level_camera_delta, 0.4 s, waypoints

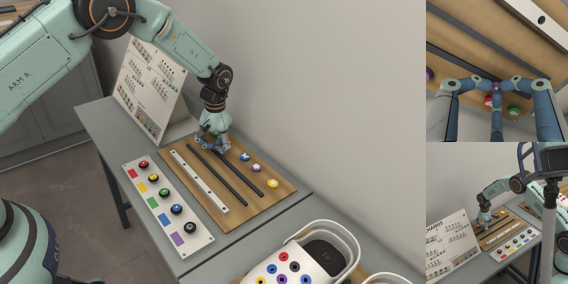R -1 617 738, 0 100 0, -57 0 82, 15, tips 0 -17 132, 13 7 132, -13 8 133. Base. Camera 640, -1 63 78, 100 2 0

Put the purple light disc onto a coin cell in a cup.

R491478453500500501485t500502499i495498497m504498498
